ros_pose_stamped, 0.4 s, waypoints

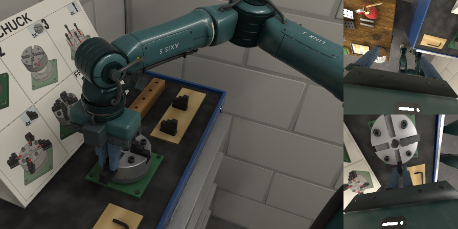R 496 -93 83, 0 0 -100, -100 -1 0, 12. L 435 259 286, 0 0 -100, 0 -100 0, 110. Base. Camera 245 276 552, 27 -73 -63, -92 -38 6
right_pose: {position: {x: 0.4965, y: -0.0932, z: 0.0833}, orientation: {x: -0.711, y: 0.703, z: 0.002, w: 0.001}}
right_gripper: {position: 0.0116}
left_pose: {position: {x: 0.4347, y: 0.2594, z: 0.2855}, orientation: {x: 1.000, y: 0.000, z: 0.001, w: 0.000}}
left_gripper: {position: 0.1100}
base: {forward: 0.0000, left: 0.0000, turn_left: 0.000}

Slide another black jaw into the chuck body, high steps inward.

right_pose: {position: {x: 0.4971, y: -0.1005, z: 0.0833}, orientation: {x: -0.711, y: 0.703, z: 0.002, w: 0.003}}
right_gripper: {position: 0.0000}
left_pose: {position: {x: 0.4351, y: 0.2590, z: 0.2855}, orientation: {x: 1.000, y: 0.000, z: 0.000, w: 0.000}}
base: {forward: 0.0000, left: 0.0001, turn_left: 0.000}
